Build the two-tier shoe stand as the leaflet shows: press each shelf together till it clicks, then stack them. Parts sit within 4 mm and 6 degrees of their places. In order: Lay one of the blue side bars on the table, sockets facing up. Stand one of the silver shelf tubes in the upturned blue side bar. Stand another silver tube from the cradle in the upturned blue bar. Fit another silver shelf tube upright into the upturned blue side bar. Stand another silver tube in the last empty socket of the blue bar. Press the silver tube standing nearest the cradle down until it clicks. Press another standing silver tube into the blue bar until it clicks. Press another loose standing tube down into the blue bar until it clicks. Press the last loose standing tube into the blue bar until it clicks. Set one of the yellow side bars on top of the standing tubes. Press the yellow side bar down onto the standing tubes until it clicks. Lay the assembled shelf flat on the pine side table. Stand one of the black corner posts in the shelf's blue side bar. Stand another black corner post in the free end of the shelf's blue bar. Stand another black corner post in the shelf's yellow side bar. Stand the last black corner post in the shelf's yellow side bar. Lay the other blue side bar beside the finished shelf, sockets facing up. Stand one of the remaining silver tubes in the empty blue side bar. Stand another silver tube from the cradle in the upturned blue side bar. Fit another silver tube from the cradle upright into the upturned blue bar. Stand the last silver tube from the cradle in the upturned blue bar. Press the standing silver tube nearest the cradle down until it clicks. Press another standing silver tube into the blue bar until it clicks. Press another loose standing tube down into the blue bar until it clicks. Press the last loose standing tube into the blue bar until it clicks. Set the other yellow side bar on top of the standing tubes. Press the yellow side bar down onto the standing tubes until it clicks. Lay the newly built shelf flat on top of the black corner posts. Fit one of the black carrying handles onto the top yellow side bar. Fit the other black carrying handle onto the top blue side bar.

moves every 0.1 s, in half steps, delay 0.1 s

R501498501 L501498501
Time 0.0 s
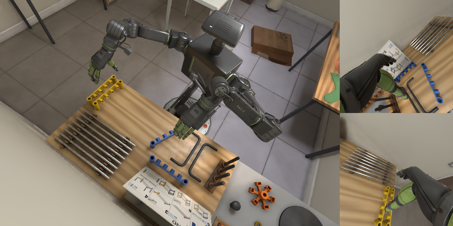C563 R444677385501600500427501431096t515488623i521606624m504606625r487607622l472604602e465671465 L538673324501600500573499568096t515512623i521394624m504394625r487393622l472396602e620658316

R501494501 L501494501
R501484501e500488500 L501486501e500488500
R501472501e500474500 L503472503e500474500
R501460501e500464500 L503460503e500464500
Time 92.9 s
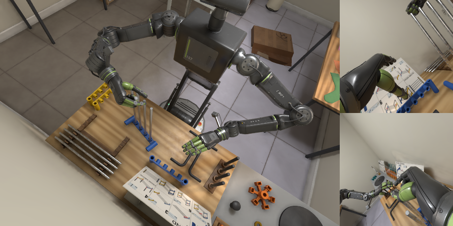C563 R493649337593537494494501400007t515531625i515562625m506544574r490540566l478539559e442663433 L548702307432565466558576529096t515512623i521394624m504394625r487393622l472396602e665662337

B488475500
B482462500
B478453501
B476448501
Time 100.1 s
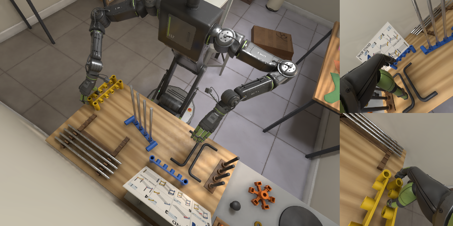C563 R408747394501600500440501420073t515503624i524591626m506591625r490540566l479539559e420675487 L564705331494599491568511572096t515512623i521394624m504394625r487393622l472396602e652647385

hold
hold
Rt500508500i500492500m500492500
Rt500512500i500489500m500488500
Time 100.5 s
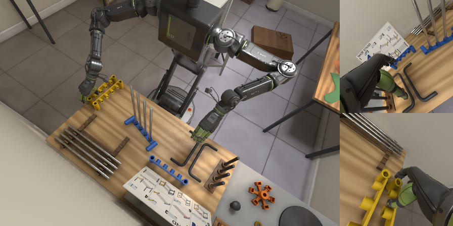C563 R407747394501600500439501420072t515503624i524590626m506591625r490540566l479539559e420675487 L564705331494599491568511572096t515512623i521394624m504394625r487393622l472396602e652647385

Rt500507500i500494500m500493500
Rt500505500i499500500m500499500r500500499
Rt501516499i499496500m500495499r500500497l500500498
Rt502525497i499490499m500490498
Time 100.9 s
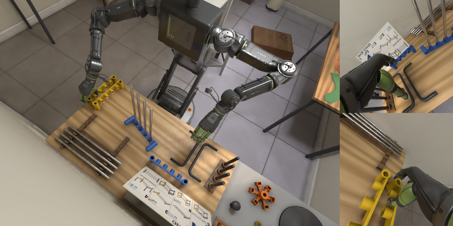C563 R407747394501600500440501420060t515509625i523584626m506585625r490540565l479539559e420675487 L564705331494599491568511572096t515512623i521394624m504394625r487393622l472396602e652647385

Rm500489498r500500497l501500497
Rt501526495i499485498m500485497r500500497
Rr500500497l501501498
Rr500500497l500500498
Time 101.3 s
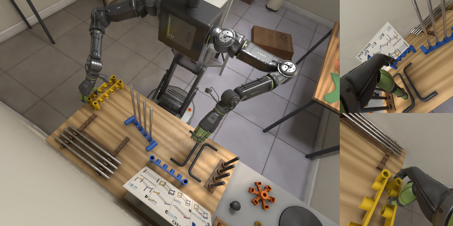C563 R407747394501600500440500420057t515512624i524583625m506584625r490540562l479539556e420675487 L564705331494599491568511572096t515512623i521394624m504394625r487393622l472396602e652647385

Ri499486499r500500497l500500498
Rl501498499
hold
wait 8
R500480503
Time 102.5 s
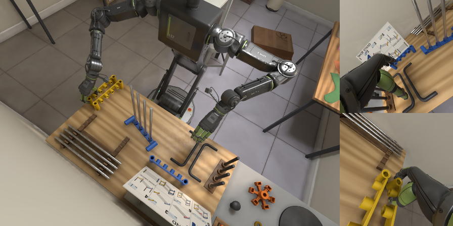C563 R407747394501600500440500420057t515512624i524583625m506584625r491540559l480538554e420675487 L564705331494599491568511572096t515512623i521394624m504394625r487393622l472396602e652647385

R500458503
R501432501
R501416501e489464505
R501400501e487456507
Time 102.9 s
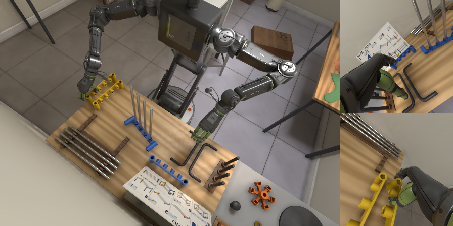C563 R407739394500600500440500420057t515512624i524583625m506584625r491540559l480538554e419672489 L564705331494599491568511572096t515512623i521394624m504394625r487393622l472396602e652647385

R501392501e489456505
R500390503
R500390503
R501390501
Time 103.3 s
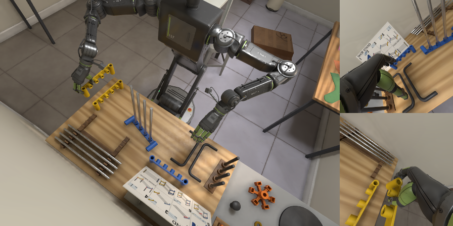C563 R407716394500600500439500420057t515512624i524583625m506584625r491540559l480538554e417663491 L564705331494599491568511572096t515512623i521394624m504394625r487393622l472396602e652647385

R501390501
R500390503
R501390501e496458484
R500390500
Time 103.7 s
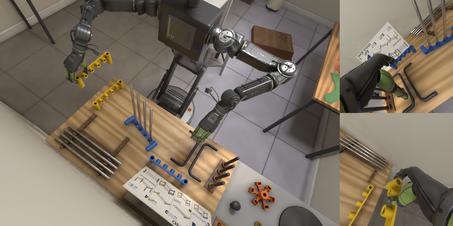C563 R407693394500600500440500420057t515512624i524583625m506584625r491540559l480538554e416656490 L564705331494599491568511572096t515512623i521394624m504394625r487393622l472396602e652647385

R501390501
R501390501501498501500
R504392499
R520398489501492507500
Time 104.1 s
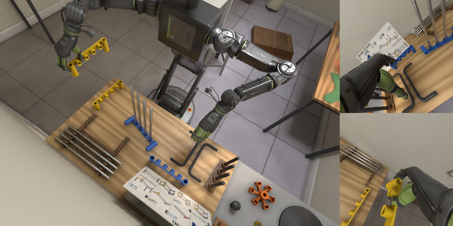C563 R407669394500600500440500420057t515512624i524583625m506584625r491540559l480538554e415647485 L564705331494599491568511572096t515512623i521394624m504394625r487393622l472396602e652647385

R536412480501482513500
R550442472501476518500e508468462
R559472466499472523500e507478472
R563490465501470524500
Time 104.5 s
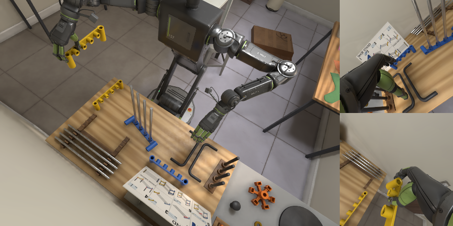C563 R414651389491600500450496414057t515512624i524583625m506584625r491540559l480538554e417639477 L564705331494599491568511572096t515512623i521394624m504394625r487393622l472396602e652647385

R562496464501470524500
R562500464498472524500
R563500465498472524500
R563500465498472527500
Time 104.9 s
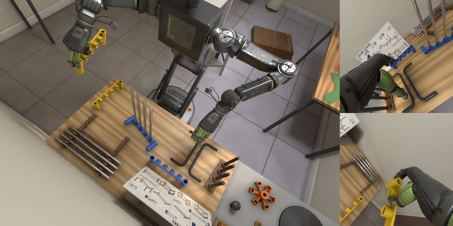C563 R427650380473596496472488405057t515512624i524583625m506584625r491540559l480538554e419637470 L564705331494599491568511572096t515512623i521394624m504394625r487393622l472396602e652647385

R562498467498474527500
R562500467498476527500
R562500467496476528500
R562500467495476530500e517488465
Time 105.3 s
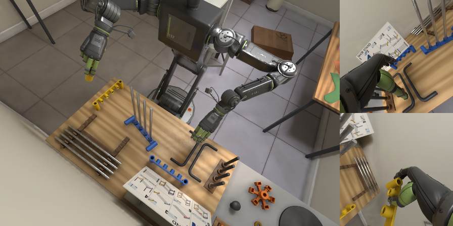C563 R440650372456589488494483402057t515512624i524583625m506584625r491540559l480538554e421636462 L564705331494599491568511572096t515512623i521394624m504394625r487393622l472396602e652647385

R562500467495476530500
R562500469495476530500
R560500468495478530500
R562502467492480529500
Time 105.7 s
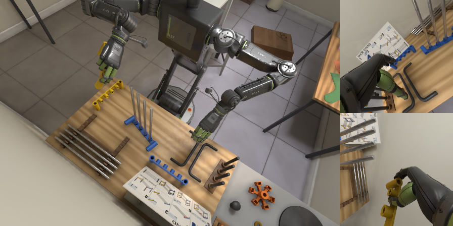C563 R453650364440576475516481403057t515512624i524583625m506584625r491540559l480538554e426634453 L564705331494599491568511572096t515512623i521394624m504394625r487393622l472396602e652647385

R562502467492480529500
R560502468492480532500
R560502468492482532500e534490457
R562502467489482532500e538490456
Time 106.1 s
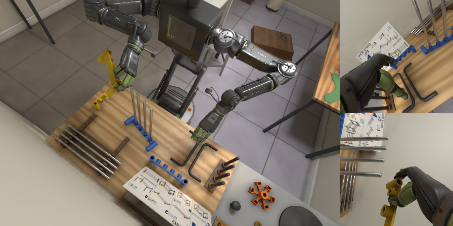C563 R466650355429559461535482408057t515512624i524583625m506584625r491540559l480538554e432634443 L564705331494599491568511572096t515512623i521394624m504394625r487393622l472396602e652647385

R562502464489482532500e541494456
R566504462489484532500e548496452
R571502458488484534500
R575502457486486532500
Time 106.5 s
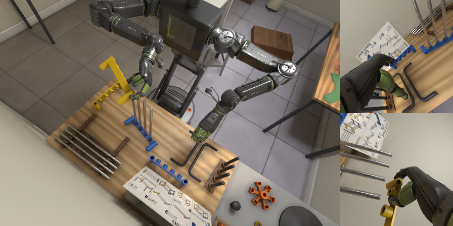C563 R480650346423537448550485415057t516512624i524583625m506584625r491540559l480538554e441632434 L564706331494599491568511572096t515512623i521394624m504394625r487393622l472396602e652647385

R576504456486486532500
R578502454486486532500e565502455
R572504457486488529500e565514458
R549512470489492521500e541540470
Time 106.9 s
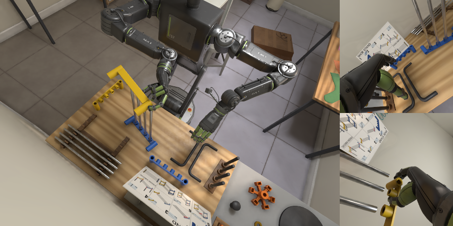C563 R497650335423512437562491422057t516512624i524583625m506584625r491540559l480538554e454633423 L564705331494599491568511572096t515512623i521394624m504394625r487393622l472396602e652647385

R526522487494494511500e519550482
R509514497e509528492
Re503512497
hold
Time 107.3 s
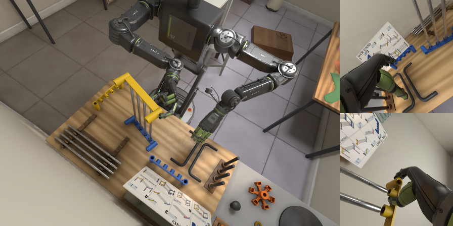C563 R505654330425501434566493425057t516512624i524583625m506584625r491540559l480538554e460640419 L564705331494599491568511572096t515512623i521394624m504394625r487393622l472396602e652647384

hold
R498500504501498504500
R498502504501496507500e496510501
R496504504500498506500e497520500
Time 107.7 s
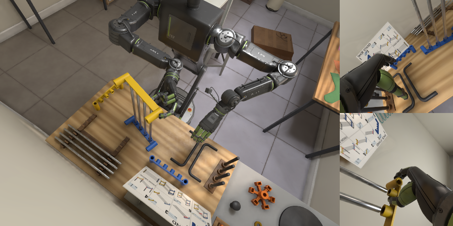C563 R505654330426500433567494426057t516512624i524583625m506584625r491540559l480538554e460641419 L564705331494599491568511572096t515512623i521394624m504394625r487393622l472396602e652647385

R496506504e497522500
R498506504e503522497
R500508503e503526497
R500510503e500526497
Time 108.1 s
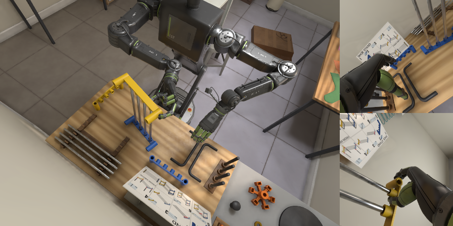C563 R504655330426498432568496426057t516512624i524583625m506584625r491540559l480538554e458645419 L564705331494599491568511572096t515512623i521394624m504394625r487393622l472396602e652647385

R498506504e500522500
R498506504e500514500
Re504508499 Le500502500
R500496503
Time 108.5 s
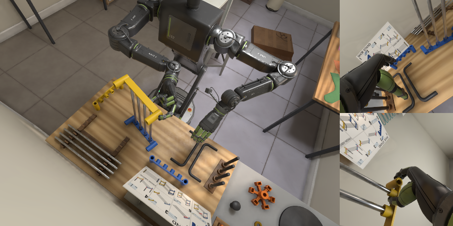C563 R504658330426499432568496426057t516512624i524583625m506584625r491540559l480538554e458650419 L564705331494599491568511572096t515512623i521394624m504394625r487393622l472396602e652648385

hold
hold
R500504503e504514499
R500508503e503524500
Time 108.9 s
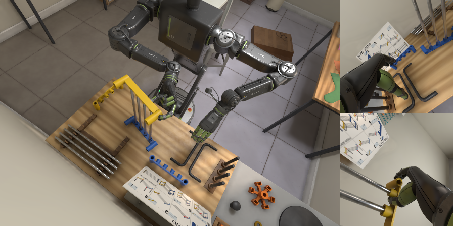C563 R504658330426498432568496426057t516512624i524583625m506584625r491540559l480538554e458650419 L564705331494599491568511572096t515512623i521394624m504394625r487393622l472396602e652648385

R500512503e503522500
R498512504e501526501
R500504503
hold
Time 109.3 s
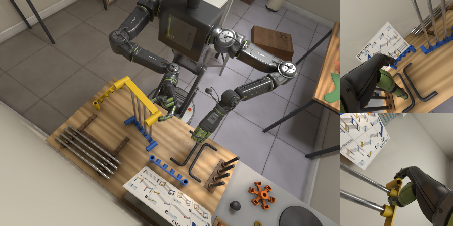C563 R504660330426499432568496426057t516512624i524583625m506584625r491540559l480538554e458655420 L564705331494599491568511572096t515512623i521394624m504394625r487393622l472396602e652647384

hold
R498498504
Rt500520497i499489499m500489498l500500501
Rt500507500i500496500m500496500l500500501
Rt500499500i500501500m500501500l501500500
Rt500497500i500503500m500503500l500500499
Rt500496500i500505500m500505500
Rt500486500i500513500m500513500r500500503l500500503
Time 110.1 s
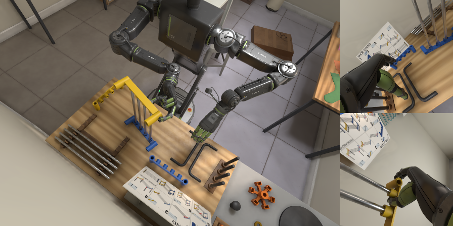C563 R504660330426498432568496426063t516508624i524586625m506586625r491540558l479538554e458656420 L564705331494599491568511572096t515512623i521394624m504394625r487393622l472396602e652647385

Rt499489500i499509500m500508500r500500504
Rt499494500r500499503
R500498503r500500502l500500501
R500500503r500500502l500500501
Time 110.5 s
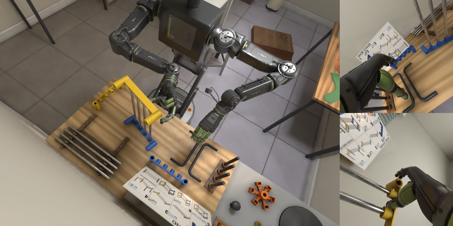C563 R504661330426498432568496426083t515498625i524596626m506595625r491539562l479538557e458656420 L564705331494599491568511572096t515512623i521394624m504394625r487393622l472396602e652647384

R501500501
R503502500r500500502l500501501
R503502500
R503502500l500501501
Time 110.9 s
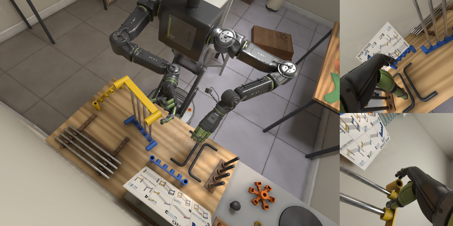C563 R505661329426498432568496426083t515498625i524596625m506595625r491539564l479538558e459656419 L564705331494599491568511572096t515512623i521394624m504394625r487393622l472396602e652647384

R503500503r499501501
R510500510l500500501
R516498517r500501501
R519498520
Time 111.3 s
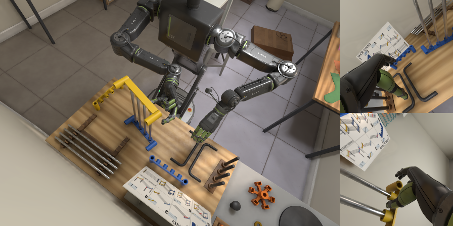C563 R506662330426498432568496426083t515498625i524596625m506595625r490540565l478539559e460657419 L564705331494599491568511572096t515512623i521394624m504394625r487393622l472396602e652647384

R518498522
R516498520
R515498519
R509498513
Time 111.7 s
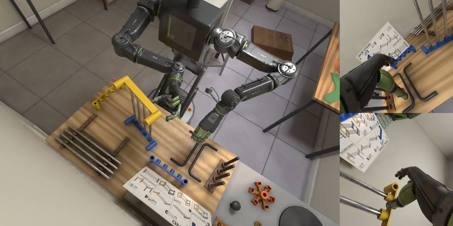C563 R510662334426498432568496427083t515498625i524596625m506595625r490540566l478539559e461658418 L564705331494599491568511572096t515512623i521394624m504394625r487393622l472396602e652647384

hold
hold
hold
R509498513
R519498520e513494493
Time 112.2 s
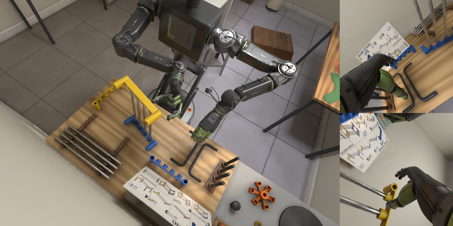C563 R511662335426498432568496426083t515498625i524596625m506595625r490540566l478539559e462658418 L564705331494599491568511572096t515512623i521394624m504394625r487393622l472396602e652647384

R515496516e513492493 L500498503
R504496507e506498497
hold
hold
